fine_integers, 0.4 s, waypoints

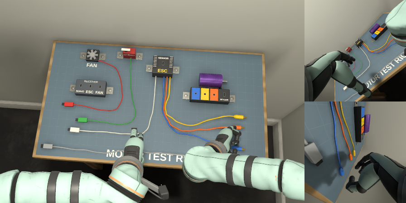R 525 -226 42, -12 -70 -71, 99 -17 0, 14, tips 14 21 90, 14 58 91, 5 37 63. L 472 54 157, 0 0 -100, -100 0 0, 81, tips 13 10 103, 18 -89 104, 3 -90 105. Base. Camera 343 9 979, 31 1 -95, 3 -100 -1
52530,-22606,4178,19241,16254,-8038,1370,1412,2083,9025,1429,5759,9125,542,3667,6275,47201,5421,15740,22214,-22201,-20,8060,1267,1031,10331,1784,-8904,10426,342,-8953,10525,0,0,0

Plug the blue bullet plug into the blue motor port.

52317,-23710,388,19237,16256,-8041,1367,1416,2010,9058,1409,5785,9072,540,3594,6230,47185,5401,15743,22216,-22205,-36,8060,1267,1031,10332,1784,-8904,10426,342,-8953,10525,5,2,1
